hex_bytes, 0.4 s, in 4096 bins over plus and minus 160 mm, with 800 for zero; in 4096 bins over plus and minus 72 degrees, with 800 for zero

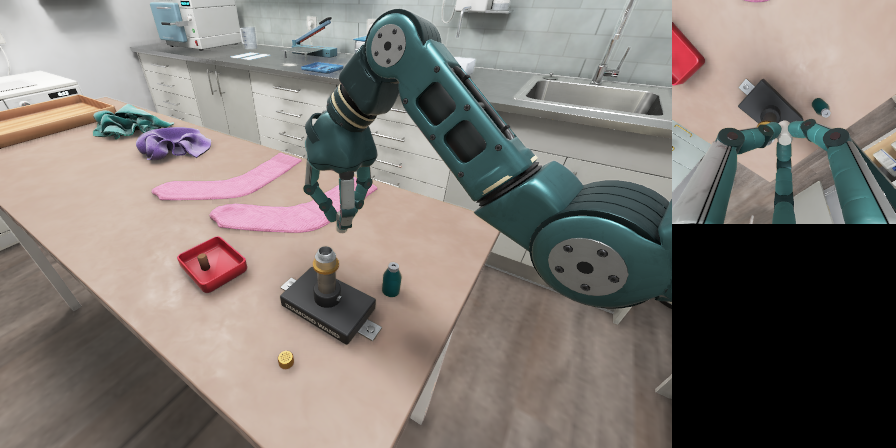R 3 290 414, 0 100 1, 94 0 -34, 11, tips 0 -13 152, 13 7 152, -13 7 151. Base. Camera 460, -1 60 80, 100 2 0

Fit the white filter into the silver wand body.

6007A38298047FF7E3FFF800800800800800800800800800800800800
